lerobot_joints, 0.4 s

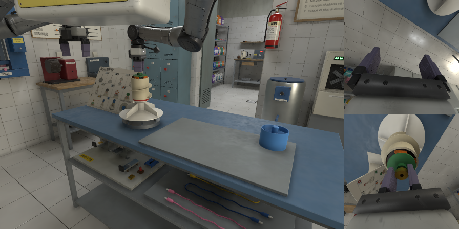R joints 62 -8 -75 70 57 -97 153, 493 146 297, 0 -1 -100, -99 -14 0, 29. L joints 1 64 -4 144 72 -109 52, 289 344 375, 0 0 -100, 0 -100 0, 94. Torso joints 508. Base. Camera -438 -314 404, 90 27 -33, 29 -96 1
{"right_j1.pos": 61.6, "right_j2.pos": -7.8, "right_j3.pos": -74.5, "right_j4.pos": 69.8, "right_j5.pos": 56.6, "right_j6.pos": -97.0, "right_j7.pos": 153.4, "right_grip.pos": 31, "left_j1.pos": 0.9, "left_j2.pos": 64.2, "left_j3.pos": -3.9, "left_j4.pos": 143.8, "left_j5.pos": 71.9, "left_j6.pos": -108.9, "left_j7.pos": 51.9, "left_grip.pos": 100, "t1.pos": 508.5, "forward.pos": 0.0, "left.pos": 0.0, "turn_left.pos": 0.0}

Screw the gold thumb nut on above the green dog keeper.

{"right_j1.pos": 60.8, "right_j2.pos": -8.1, "right_j3.pos": -73.3, "right_j4.pos": 69.8, "right_j5.pos": 55.4, "right_j6.pos": -97.9, "right_j7.pos": 166.4, "right_grip.pos": 47, "left_j1.pos": 1.0, "left_j2.pos": 64.2, "left_j3.pos": -3.9, "left_j4.pos": 143.8, "left_j5.pos": 72.1, "left_j6.pos": -109.0, "left_j7.pos": 51.9, "left_grip.pos": 100, "t1.pos": 507.7, "forward.pos": 0.0, "left.pos": 0.2, "turn_left.pos": 0.0}
